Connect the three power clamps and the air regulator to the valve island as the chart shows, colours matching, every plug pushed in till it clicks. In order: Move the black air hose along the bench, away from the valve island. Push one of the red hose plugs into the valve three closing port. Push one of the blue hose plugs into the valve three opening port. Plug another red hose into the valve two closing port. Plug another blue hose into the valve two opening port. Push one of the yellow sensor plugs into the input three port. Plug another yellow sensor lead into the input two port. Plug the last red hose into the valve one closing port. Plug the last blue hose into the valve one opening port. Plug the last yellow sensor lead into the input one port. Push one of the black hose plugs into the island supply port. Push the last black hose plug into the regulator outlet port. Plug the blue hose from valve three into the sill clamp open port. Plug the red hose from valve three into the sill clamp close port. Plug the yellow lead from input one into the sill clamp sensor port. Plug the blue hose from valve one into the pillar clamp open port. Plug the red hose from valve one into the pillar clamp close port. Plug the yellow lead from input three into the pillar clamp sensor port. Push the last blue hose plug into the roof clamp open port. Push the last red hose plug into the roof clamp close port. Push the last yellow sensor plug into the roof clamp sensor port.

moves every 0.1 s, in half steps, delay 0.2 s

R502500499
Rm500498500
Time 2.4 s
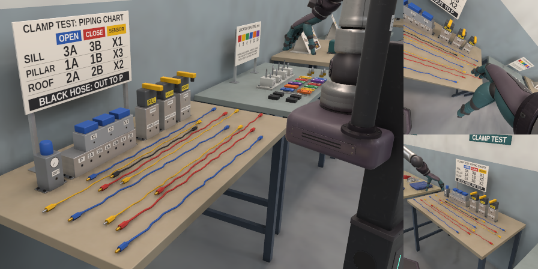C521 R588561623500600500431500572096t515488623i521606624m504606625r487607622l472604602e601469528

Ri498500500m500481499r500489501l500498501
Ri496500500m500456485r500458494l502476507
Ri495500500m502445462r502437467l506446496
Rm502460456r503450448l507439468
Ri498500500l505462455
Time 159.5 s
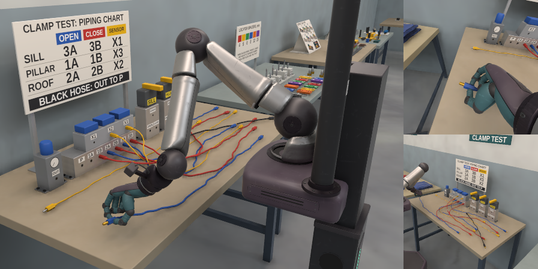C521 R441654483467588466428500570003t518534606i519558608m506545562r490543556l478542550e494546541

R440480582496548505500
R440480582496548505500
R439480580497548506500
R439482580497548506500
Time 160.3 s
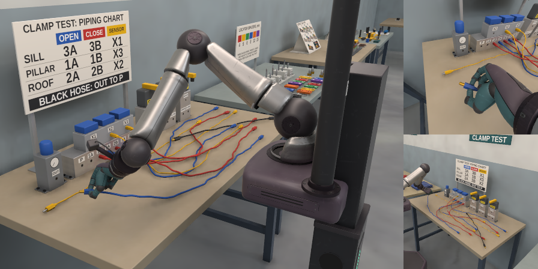C521 R420648511449584485475502597003t518534606i519558608m506545563r490543556l478542550e495547545

R487506620499546494500e502524531
R499512629498546492500
R507514631499546489500
R511516634499546489500
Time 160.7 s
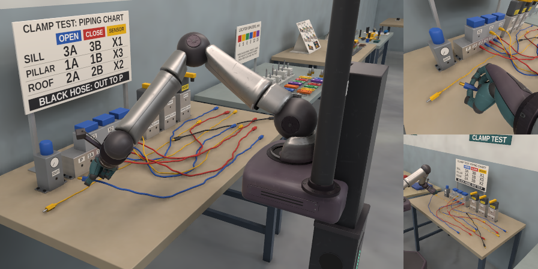C521 R415648526448585497498503600003t518534606i519558608m506545563r490543556l478542550e495549548

R511516634498544488500
R508518633498544488500
R506522630498540488500
R499526617499534489500
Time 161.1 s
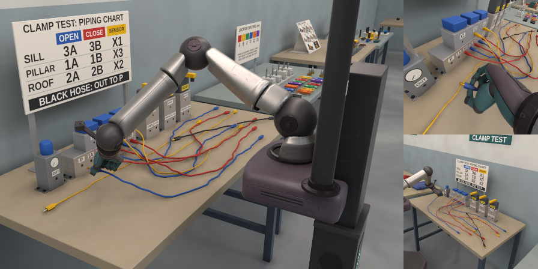C521 R416651551455589510527503596003t518534606i519558608m506545563r490543556l478542550e496553554

R494530604499526489500
R488532585498518492500
R486528565499512494500
R489522545498508497500
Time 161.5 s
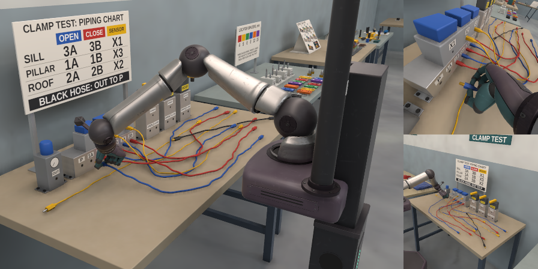C521 R416656571463592516544502590003t518534606i519558608m506545563r490543556l478542550e496560558

R492514530
hold
hold
R501500502500500500500
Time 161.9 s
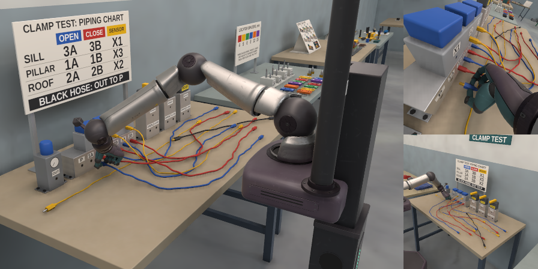C521 R414660578466593517549502587003t518534606i519558608m506545563r490543556l478542550e494566559

hold
hold
R503498501
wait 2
R498496501
R493496504501502502500
R485496506502502503500
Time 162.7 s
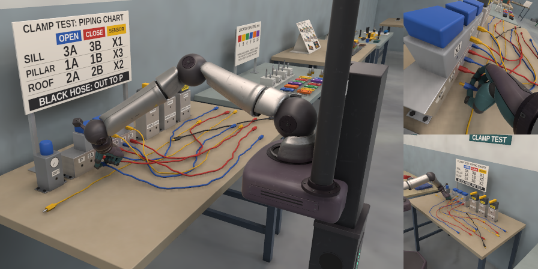C521 R414660579466593517549502587003t518534606i519558608m506545563r490543556l478542550e494567559

R483496510
R481496511
R485498511
R487498510t502507496
